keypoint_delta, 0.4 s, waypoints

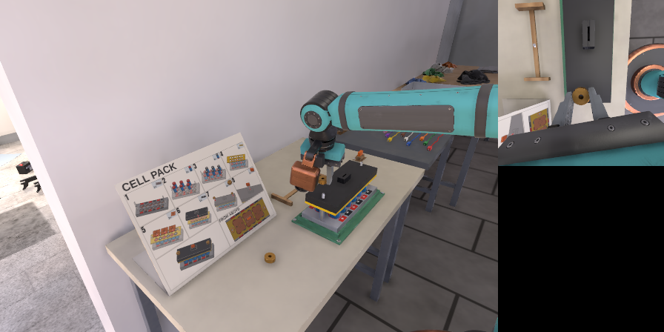R 196 441 745, 12 97 19, 86 0 -52, 29. Base. Camera 605, -2 46 89, 100 5 0

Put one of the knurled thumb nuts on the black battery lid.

R499513478510501494492501503 B500500500
